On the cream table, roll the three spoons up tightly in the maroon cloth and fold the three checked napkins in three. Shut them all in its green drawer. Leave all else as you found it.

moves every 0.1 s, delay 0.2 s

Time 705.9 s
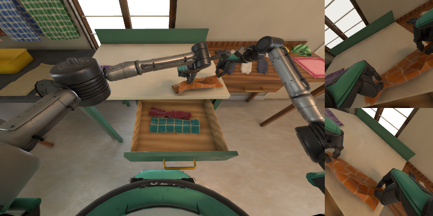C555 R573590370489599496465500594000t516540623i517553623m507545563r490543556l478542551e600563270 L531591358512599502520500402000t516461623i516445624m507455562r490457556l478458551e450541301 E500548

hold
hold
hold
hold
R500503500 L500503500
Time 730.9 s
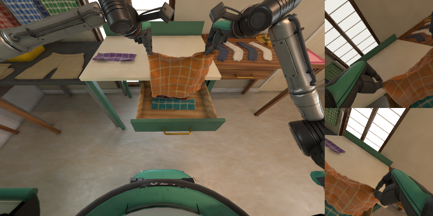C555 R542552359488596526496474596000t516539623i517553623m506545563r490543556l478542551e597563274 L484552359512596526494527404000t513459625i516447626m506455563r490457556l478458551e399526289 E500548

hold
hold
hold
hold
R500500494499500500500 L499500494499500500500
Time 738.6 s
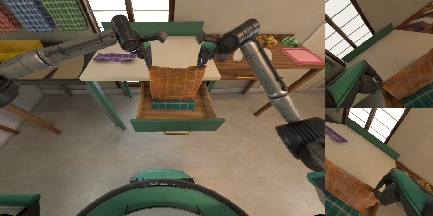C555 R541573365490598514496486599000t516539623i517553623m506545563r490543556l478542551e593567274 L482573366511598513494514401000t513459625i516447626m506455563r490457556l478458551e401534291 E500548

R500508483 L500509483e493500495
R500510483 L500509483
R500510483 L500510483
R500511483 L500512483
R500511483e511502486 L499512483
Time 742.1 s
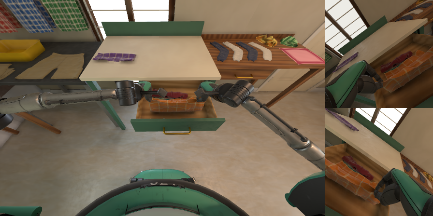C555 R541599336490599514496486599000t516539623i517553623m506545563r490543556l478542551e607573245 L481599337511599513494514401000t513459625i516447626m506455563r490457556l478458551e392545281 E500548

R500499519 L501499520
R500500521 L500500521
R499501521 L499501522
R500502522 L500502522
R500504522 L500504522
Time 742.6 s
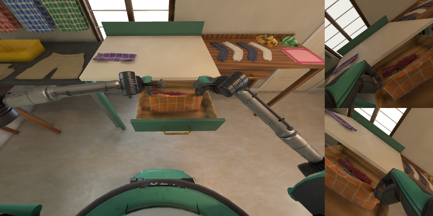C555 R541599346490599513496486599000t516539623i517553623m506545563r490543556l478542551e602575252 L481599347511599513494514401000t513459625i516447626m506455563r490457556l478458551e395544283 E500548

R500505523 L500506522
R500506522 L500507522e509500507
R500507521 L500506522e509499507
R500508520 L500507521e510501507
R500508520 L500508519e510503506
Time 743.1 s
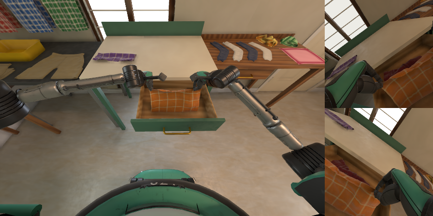C555 R541601357489599513496486599000t516539623i517553623m506545563r490543556l478542551e597576259 L482602358511599513494514401000t513459625i516447626m506455563r490457556l478458551e399545286 E500548

R500508518 L500509518e510503505
R500508517 L500508517
R500508515 L500508515
R500508514 L500508513
R500507512 L500507512
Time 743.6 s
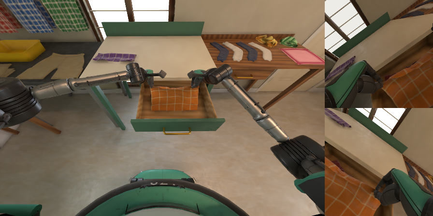C555 R541606367489599513496486599000t516539623i517553623m506545563r490543556l478542551e592577264 L482606368511599513494514401000t513459625i516447626m506455563r490457556l478458551e404546290 E500548

R500506510 L500506511
R500503506
L500501502
hold
hold
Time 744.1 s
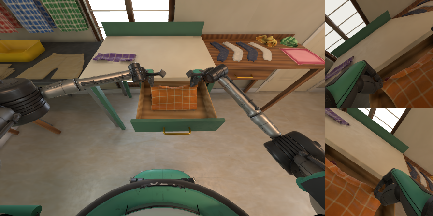C555 R541609372489598514496486599000t516539623i517553623m506545563r490543556l478542551e589577267 L482609372511599513494514401000t513459625i516447626m506455563r490457556l478458551e407548291 E500548

hold
hold
R500503501 L500502501
R500507501499500501500 L500505502499499500500
R500510501 L500509502
R500511501498500500500 L500511501499500500500
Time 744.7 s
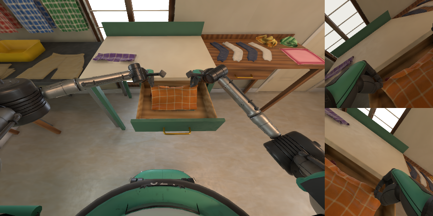C555 R541610372489598514496486599000t516539623i517553623m506545563r490543556l478542551e589577268 L482610373511598513494514401000t513459625i516447626m506455563r490457556l478458551e408548291 E500548

R500513499 L501512499499500500500
R500513497498500500500 L500513497499500500500
R500514494 L500513495498500500500
R500512493499500500500 L500513493
R499511490499500500500 L500511490498500500500e498502499
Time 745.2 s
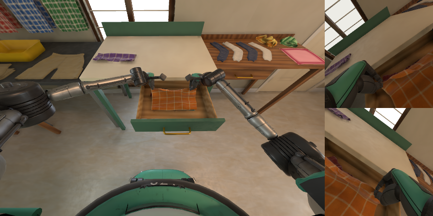C555 R542616372489599511496489599000t516539623i517553623m506545563r490543556l478542551e587578267 L482616372511599511494512401000t513459625i516447626m506455563r490457556l478458551e409551291 E500548

R500510488498500500500 L500509487e496501498
R500509487 L500507487499500500500
R500507487498500500500 L500508487499500500500
R500507488 L500507488499500500500
R500506489 L500506489499500500500
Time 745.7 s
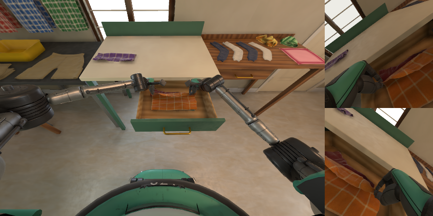C555 R541621366489599508496491600000t516539623i517553623m506545563r490543556l478542551e588580264 L482621367511599508494509401000t513459625i516447626m506455563r490457556l478458551e408552290 E500548

R500505490499500500500 L500505490499500500500
R500503492 L500504492499500500500
R500502495 L500502495
hold
hold
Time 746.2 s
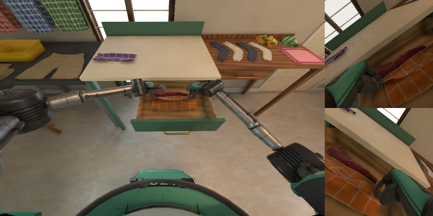C555 R541624361489599506496493600000t516539623i517553623m506545563r490543556l478542551e590581260 L482624362511599507494507400000t513459625i516447626m506455563r490457556l478458551e407554288 E500548

hold
R500502497502500500500e505499497 L500502496501500500500
R500505492503500499500 L500505492503500500500
R500508488504500499500 L500508488504500500500
R500509487505500500500 L500509487505501500500
R500510486506500500500 L499511486506500500500
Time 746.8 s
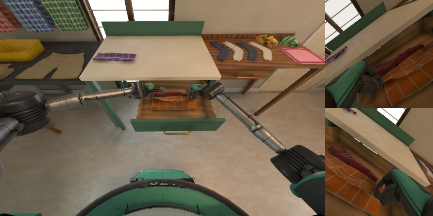C555 R541625359489599509496490599000t516539623i517553623m506545563r490543556l478542551e592581258 L482625360511599509494510401000t513459625i516447626m506455563r490457556l478458551e406555287 E500548

R500511486506499500500 L499512485506500500500
R500512486506500500500 L500512486505500500500e496508493
R500512487505500501500 L500511488505500500500e497506494
R500511489504500500500 L500511490504500500500
R500508493 L500509492
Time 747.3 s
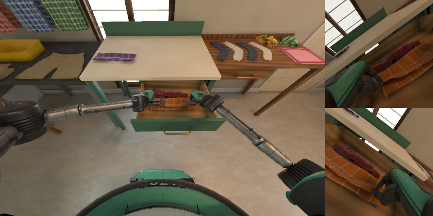C555 R541631353489598519496481598000t516539623i517553623m506545563r490543556l478542551e594583249 L482631353511598518494519402000t513459625i516447626m506455563r490457556l478458551e403559283 E500548

R500505496501500500500 L500506495501500500500
hold
hold
hold
R500500499 L500500499t504482493i503519493m500500501r500501501
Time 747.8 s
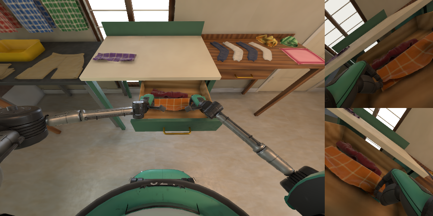C555 R541634350489597522496478597000t516539623i517553623m506545563r490543556l478542551e594585245 L482634351511597522494522403000t513459625i516447626m506455563r490457556l478458551e403562281 E500548

R500501498t500508497i501493498 Lt503489496i502511496m500501505r500502503l501501503
R499501497t500507498i501494499 L500501498t502503499i499498499m500501509r500501505l501503505
R499501497t500506498i501495498 L500501497t501501499i498499499m500499508r500502506l500502504
R499501497t499503499i500499499m500500502r500499502l500499501 L500501496t503507500i498494499m500500506
R500501496t499498501i499504501m500499504r500498507l501499503 L500501495500500499500t502504500i498496500m500500504r500500502l500500502
R500501494t499488502i498513502m500499509r500498506l501498507 L500501494t501508500i498492500m500501502r500500502
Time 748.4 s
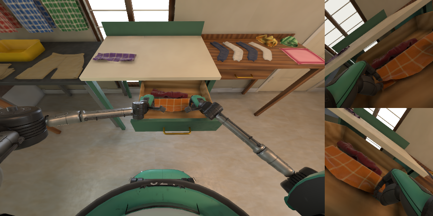C555 R541635349489597522496478597000t516539623i517553624m506545563r490543556l478542551e594585244 L481634350511597522494522403000t514461624i517446625m506455571r490459562l478461556e402562281 E500548

R501501494t499492502i499509502m500499506l501498506 L500501494t500503500i500497500r500500502
R500500493t500489501i499510501r500500502 L500500494t499507500i499493500r500500502l501500502
R500499493t500498500i500501500m500500502r500500502l500499502 L500499494499500500500t500502500i500497500r500500502
R500499494499500500500t500494500i500505500m500500502 L499498494t500507500i500492500
R500498496498500500500t500500499i500501500m500500502r500500502l500500501 L499498496498500501500t500502500i500498500l500500501
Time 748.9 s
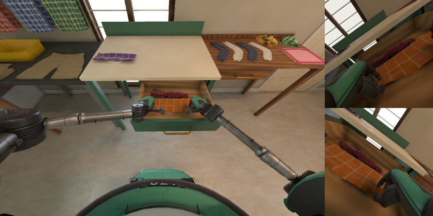C555 R541635346489597522496478597011t515528625i515565626m507543571r490540563l479539558e595585242 L482635347512597522494522403007t515469624i515437625m506456574r490459565l479461558e401563280 E500548

R500496498t500494500i500506500m500500502r500500502 L500497497t500507500i500493500
R500495498t500499500i500501500 L501495499t500503500i499498500
R500494499499500500500t500495500i500504500 L500494499499500500500t500505500i499495500
R500494499 L500493499
R500493500 L500493499
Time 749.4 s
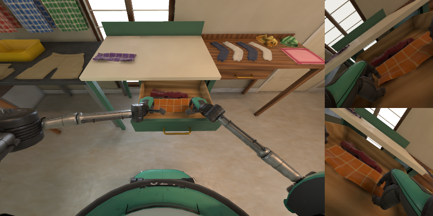C555 R541633344489597520496479598017t515524625i515569626m507543574r490540566l478539559e596584241 L481633345511597519494520402017t515476624i515431625m506456574r490459566l479461559e401562280 E500548

R500494500t500499500 L500494500i500499500
R500495500 L500496500
R500498500 L500498500
hold
hold
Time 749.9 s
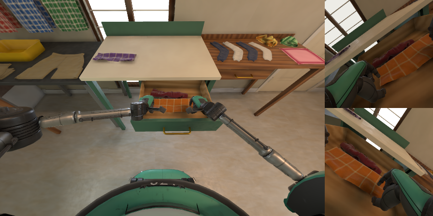C555 R541631344489597519496480598021t515521624i515572626m507543574r490540566l478539559e597583242 L481631345511598519494519402021t515478624i515428625m506456574r490459566l479461559e400561280 E500548

R501490501498500500500t500499500i499502500 L499489501498500500500t500502500i500499500
R502478503496500500500t500498500 L498478503496500500500t500503500i500498500e495484505
R503468505495500500500i500502500 L496468505495500500500e493479506
R503465506494501500500 L495466505494500500500e492478505
R504462507494500500500 L493462506495500500500e491478504
R504458508495500500500 L491459508496500500500
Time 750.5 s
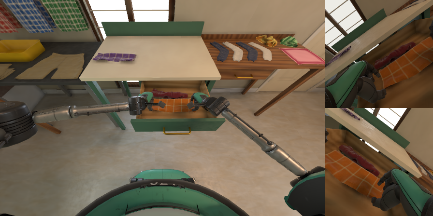C555 R542624345489598515496484599024t515520624i515573626m507543574r490540566l478539559e599581245 L481624346512598515494515401024t515480624i515426625m506456574r490459566l479461559e398556281 E500548

R504458509496500500500 L489458509496500500500
R503458509496500500500 L487458509496500501500
R503462509 L486461509497501501500
R503464509498500500500 L485465509497501500500
R503470508498500500500 L486470508498500500500
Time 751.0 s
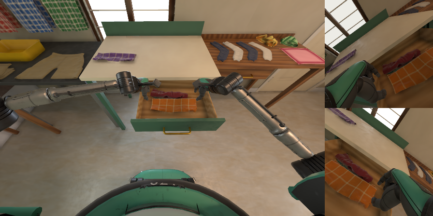C555 R544604349489599507496493600024t515519624i515574626m507543574r490540566l478539559e600576255 L476603350511599507494508400025t515481624i515426625m506456574r490459566l479461559e393545282 E500548

R503475507 L488475508e495486498
R502486504 L493486504
R500494502
hold
hold
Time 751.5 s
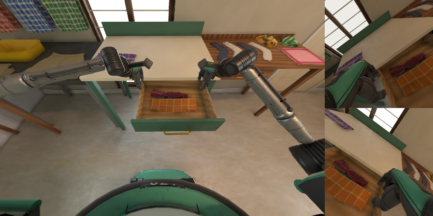C555 R545590352489599504496495600024t515519624i515574626m507543574r490540566l478539559e599572262 L470590353511599504494505400025t515481624i515426625m506456574r490459566l479461559e390538281 E500548

hold
B502504500
B506512500
B512522500
B517532500
B521540500
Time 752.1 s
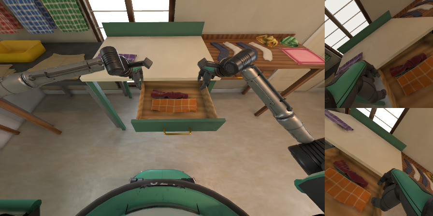C554 R545590353489599504496495600024t515519624i515574626m507543574r490540566l478539559e598572263 L469590354510599505494505400025t515481624i515426625m506456574r490459566l479461559e389539281 E500548

B525547500
R499499500 B528553500
B530558500
L499500501 B532562500
B534564500
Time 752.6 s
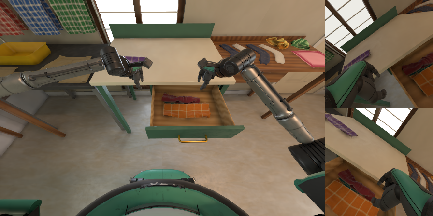C554 R545590353489599504496495600024t515519624i515574626m507543574r490540566l478539559e599572262 L470590353511599504494505400025t515481624i515426625m506456574r490459566l479461559e390538281 E500548

B534565500
B534564500
B533562500
B531559500
B528554500
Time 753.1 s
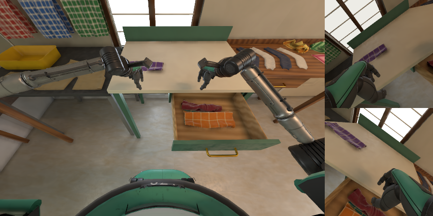C555 R545590353489599504496495600024t515519624i515574626m507543574r490540566l478539559e596572263 L470590353511599504494505400025t515481624i515426625m506456574r490459566l479461559e387538282 E500548

B525548500
B522541500
B518534500
B513525500
B508515500
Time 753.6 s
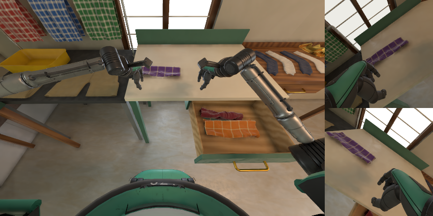C555 R545590353489599504496495600024t515519624i515574626m507543574r490540566l478539559e598572263 L470590353511599504494505400025t515481624i515426625m506456574r490459566l479461559e389538282 E500548

hold
hold
hold
hold
hold
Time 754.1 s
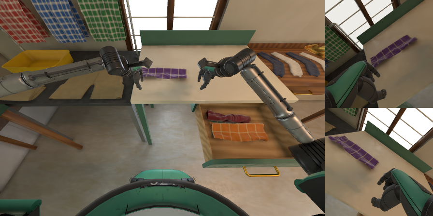C555 R545590353489599504496495600024t515519624i515574626m507543574r490540566l478539559e600572262 L470590353511599504494505400025t515481624i515426625m506456574r490459566l479461559e390538281 E500548

R497500501t500501500 L498500502t500499500
R493500506504500500500 L500500507504500500500
R487500511508500500500t500502500i500498500 L502500514508501500500
R481502516512500500500t500501500i500499500 L501502520512501499500t500495499i500505499
R478503520514500500500 L500504524514501498500t500498500i500502500
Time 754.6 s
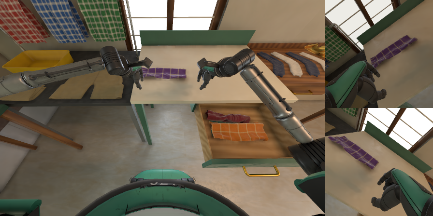C555 R544590354489599506496493600024t515520624i515574626m507543574r490540566l478539559e599573262 L470590355511599506494507400024t515480624i515426625m506456574r490459566l479461559e391539281 E500548

R476506522516501501500t500501500i500499500 L500507526516502498500t500497500i500503500
R477507524517501501500t500502500i500497500 L501508527517502499500t501493499i501507499m500500498r500500498l500500498
R478510524518501501500t500504499i500495499 L501509527518501499500t500499500i500501500m500500501r500501500l501500500
R480511524519502500500t500502500i500497500 L501510527519501498500t500495499i500505499m500500499r500500499l500500499
R482515523520502500500t500503500i500497500 L501514525519502497500t499502501i499498501m500500501r500500501l500500501e508522498
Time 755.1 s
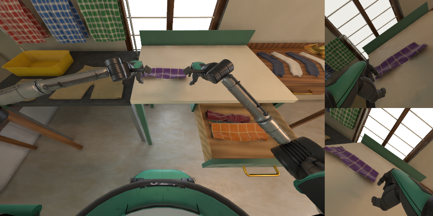C555 R533592365489595530497470595021t515522624i515572626m507543574r490540566l478539559e591578264 L470592368513595529491531405017t515476624i515430625m506456573r490459566l478461559e392544281 E500548

R485517522518502500500t500506499i500493499m500500498r500500499l501500499 L501517522518502498500t500497500i500503500e510523498
R490517519512501500500t500501500i499500500m499500500r500500501l501500500 L501517519512501499500t500503501i500498501
R496515516t500499500 L501514516
R500508510t500497501r500500501 L500507511
Ri500502500m500500501 Lt500501500
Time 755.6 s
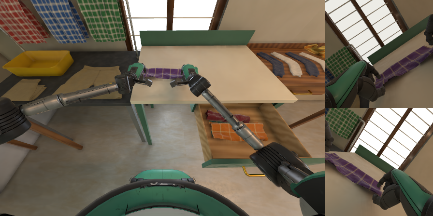C555 R525599378490582556499444583012t515527624i515565625m506543573r490540565l479539559e580586262 L471599381517582554490556418013t515473624i515433625m507457574r490460566l478461559e397554281 E500548

hold
hold
R500500500
hold
R501500502 L501501501
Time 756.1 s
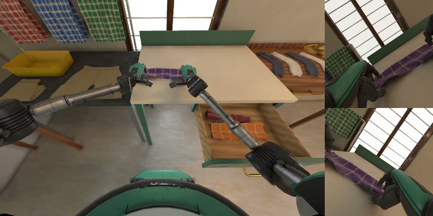C554 R525601380490582557500443582017t515524625i515569625m506543575r490540566l479539559e578587263 L471601384517582555490557419017t515476624i515431626m506457574r490460566l478461559e398556282 E500548

R502500502 L502501502
R502500503500499501500 L503501502
R502501503 L503500503
R502501503 L502500503
R501500503 L502500504
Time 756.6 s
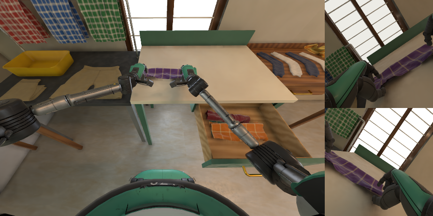C555 R526601381489582557499443582017t515524625i515569625m506543575r490540566l479539559e578586263 L472601384517582555490557419017t515476624i515431626m506457574r490460566l478461559e399556282 E500548

R501500504 L501500504
R500500505 L501500505
R500500505 L500499505
R500500504 L500499504
R500500503
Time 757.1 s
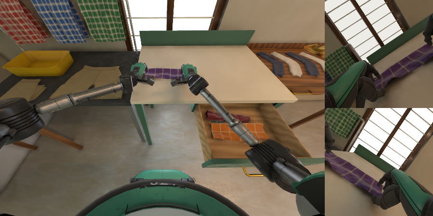C554 R526601383489582557499443582016t515525625i515569625m506543575r490540566l479539559e578586265 L472602386517582555490557419017t515476624i515431626m506457574r490460566l478461559e401557283 E500548

hold
L500500500
Rt500501500i500498500 Lt500498500i500502500
Rt500506499i500496499m500500499r500500499 Lt500495499i500505499
R500500499t500511498i501491498m500500497r500500497l500500498 Lt500498500i500503500
Rt501515496i502486496l500500497 Lt500498500i500502500
R500500499t501514496i502486496m500500497r500500497l501500497 L500500500t500496499i500505499
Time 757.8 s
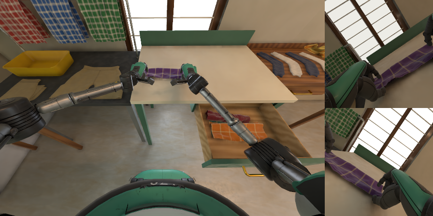C555 R526601384489582557499443582014t515526624i515568625m506543574r490540566l479539559e577585266 L472602387517582555490557419014t515474624i515433625m506457574r490460566l478461559e402557284 E500548

Rt500496502i499503502m500500502r500500502l500500502 Lt500499500i500502500
Rt500495502i499506502r500500502l500500502 Lt500499500i500503500
Rt500502500i500499500m500500499r500501500l500501500 Lt501493499i501507498m500500498r500500498l501500499
Rt499495501i499503501m500500501r500500501l500500501 Lt500501500i499500500m500500501r500500501l501500500
Lt500495499i500505499m499500500r500500499
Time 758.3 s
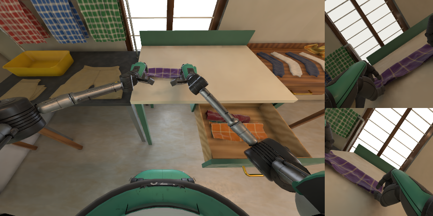C555 R526602384489582557499443582001t516535623i516560624m506543573r490540565l479539559e577586265 L472602388517582555490557419009t515471624i515437625m506457574r490460566l478461559e402557284 E500548

Rt499496502i499504502 L500500499t499502501i499498501m500500501r500500501l500500501
R500500499t500501500i500501500 Lt500498501i500501501
Rt501508498i501494498m500500499r500500499l500500499 L500501499t500501500i500499500
R500500498t500504500i500496500m500501500r500501500l501500500 L500501499t500493498i501507498m500500499r500500499l500500499
Ri500498501 Lt500496500i500503500m500500501r499500500l501500500
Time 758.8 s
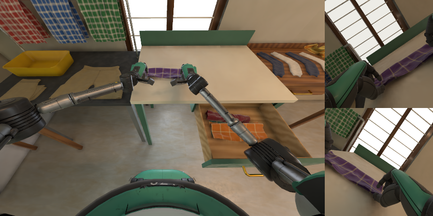C555 R526602384489582557499443582005t515533624i516562625m506543574r490540566l479539559e577586265 L472602387517582555490557419005t515468624i516440625m506457574r490460566l479461559e402557284 E500548

R500500499i500499501m500500501r500500501l500500501 L500500499t500496499i500503499m499500500r500500499l500500499
Rt500503499i500497499r500499500 Lt501492498i501507498m500500497r500500497l500500498
Rt501509497i501491497m500500497r500500497l500500498 Lt500499501i500500501m500500501r500500501l500500501
R500500499t500501500i500499500m499500500r500500499l501500500 L500499499t500502501i500498501m500500501r500500501l500500501
Rt500504499i500496499m500500499l500500499 Lt500496499i501505499m500500499r500500499l501500500
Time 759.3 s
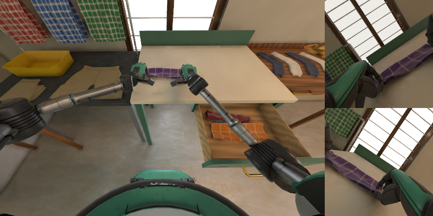C555 R526602384489582557499443582000t515537624i516558625m506543574r490540566l479539560e577586265 L472602387517582555490557419000t516462623i517446624m506456573r490460565l479461558e401557283 E500548

Rt501510496i502490496m500500497r500501498l500501498 Lt501486495i502514494m500500497r500500497l501500497
Rt501514494i502486494r500500497l501500497 L500500500t499501501i499498501m500500501r500500501l500500501
Rm500500497r500500497l501501497 Lt500499500i500499500m500500502r500500502l500500501
Rm500500497r500500497l501501498 Lt501493498i501507498m500500499r500499499l500499499
Ri502488495m500500497l500500498 Lt500502501i499498501m500500501r500500501l500500501
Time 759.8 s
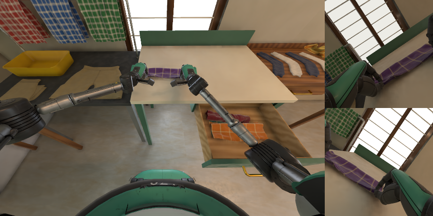C555 R526602383489582557499443582000t516541623i517554624m506544570r490541563l479540557e577586265 L472602387517582555490557419000t515459623i517448624m506457572r490460564l479461558e401557283 E500548

Rm500500497r500500497l500500498 Lt500499501i500501501
Rm500500497r500501497l500500498 Lt500498501i500502501
Rt502512496m500500497l500501498 Lt500496500i500504500
Rm500500497r500501498l500501498 Lt500495500i501505499
Rm500501498 Lt500494499i501506498
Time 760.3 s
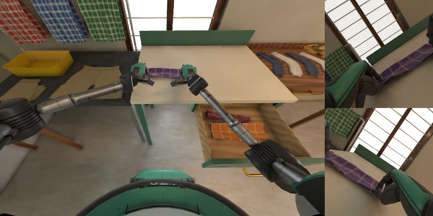C555 R526602383489582557499443582000t515542622i517553624m506544566r490541559l479540553e577586265 L472602387517582555490557419000t515460624i516447626m506457574r490460566l478461560e401557283 E500548

Rm500501498r499501498l500501499 Lt500494499
Rl500501499 Lt501495498
Lt502490496i502510496m500500498r500500498l501500498
Rr500501500 Lt502484494i503516494m500500497r500500497l501500497
Rr500501500 Lt502481492i503519492m500500497r500500497
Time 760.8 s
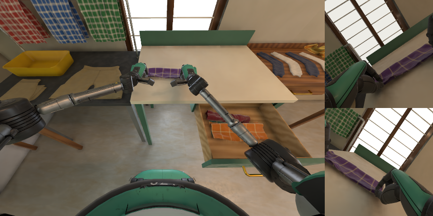C555 R526602383489582557499443582000t514542623i517554624m506545563r490542556l478542551e577586265 L472602387517582555490557419000t514459625i516448626m506457574r490460566l478461560e401557283 E500548

Lm500500497r500500497l501500497
Lm500500497r500500497
Lm500500497r500500497l501499498
Lt503483493m500500497r500500497l500500498
Lm500500497l500500498
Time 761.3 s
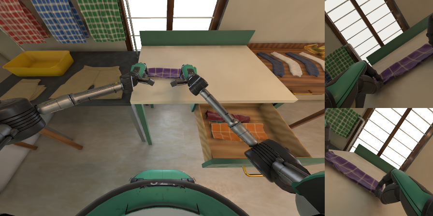C555 R526602383489582557499443582000t514542623i517554624m506545563r490543556l478542551e577586265 L472602387517582555490557419000t514457624i519449626m506457569r490460561l479461555e401557283 E500548

R500497501 L500496501m500500497r500499497l500500498
R500492504498501500500 L500491503498500500500m500500497l500499498
R500486506496501500500 L500485505496500500500m500500497
R500482507495500500500 L500481507495500500500m500499498r499499499l500499499
R500479507495500499500 L500478506494500500500r499499499l500499499e499478509
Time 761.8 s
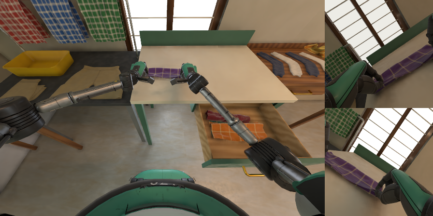C555 R526600385489582556500444583000t514542623i517554624m506545563r490543556l478542551e577585266 L472600388517582554490556418000t514457624i519449626m506456565r490459558l479460552e401556284 E500548

R500476507494500499500 L500476505494500501500m500499499l500499499e499476509
R500475506494499500500 L500475504494499501500r500499499l500499499e500477508
R500476505494499500500 L501476503494499501500r500498499
R501478503495499500500 L501478502495499500500t502487495i500514494m500499499r500499499l500499499
R500481502496499500500 L501481501496499500500t501496498i499505498m500499498r500499498l500499499
